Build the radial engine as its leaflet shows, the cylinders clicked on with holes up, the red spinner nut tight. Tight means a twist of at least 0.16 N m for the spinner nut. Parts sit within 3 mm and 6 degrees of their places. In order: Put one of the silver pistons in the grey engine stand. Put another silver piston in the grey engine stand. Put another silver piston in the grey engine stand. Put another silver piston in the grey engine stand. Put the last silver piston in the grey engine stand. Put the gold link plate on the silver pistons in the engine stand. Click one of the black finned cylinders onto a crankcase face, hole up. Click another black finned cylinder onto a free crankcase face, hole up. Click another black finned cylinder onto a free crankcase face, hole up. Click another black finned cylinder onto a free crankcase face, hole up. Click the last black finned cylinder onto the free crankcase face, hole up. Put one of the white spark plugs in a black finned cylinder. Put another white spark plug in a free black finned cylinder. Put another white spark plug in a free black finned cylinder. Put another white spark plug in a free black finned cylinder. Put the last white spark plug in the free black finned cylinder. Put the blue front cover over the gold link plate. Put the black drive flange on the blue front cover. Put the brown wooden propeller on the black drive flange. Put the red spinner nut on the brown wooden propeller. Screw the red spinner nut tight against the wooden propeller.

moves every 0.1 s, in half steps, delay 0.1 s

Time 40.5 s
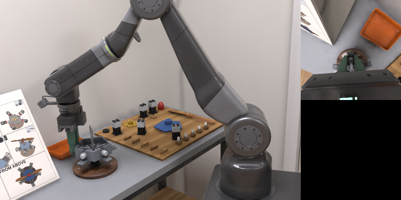C519 R433636524500600499512501599026e501520499

R501494502
R501468502
R505446507500500500508
R521450535500504500500
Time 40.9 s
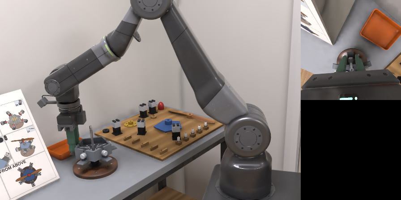C519 R433633525500600499512501599026e502519499

R539472571500508500500
R549490595500512500500
R552500602500512500500
R553504604502514499500
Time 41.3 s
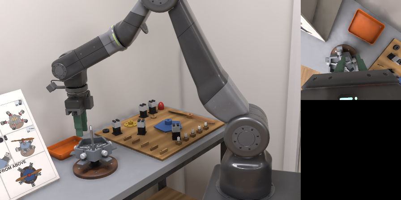C519 R439626537500600499518501598034e508516504

R556506607502514499500
R558506607502512499500
R558506609502512499500
R556506607502514499500
